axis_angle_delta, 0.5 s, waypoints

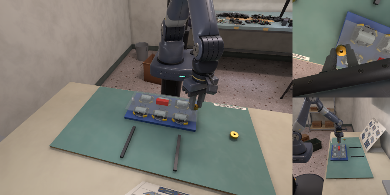R 463 159 69, 0 1 -100, 58 -81 -1, 23. Base. Camera 938 105 476, -74 -22 -63, -27 96 -3

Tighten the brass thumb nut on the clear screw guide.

position: 0.0 -0.1 0.0; rotation: -0.01 0.00 1.00 47.9; gripper: 3.4
base: 0.0 0.0 0.0
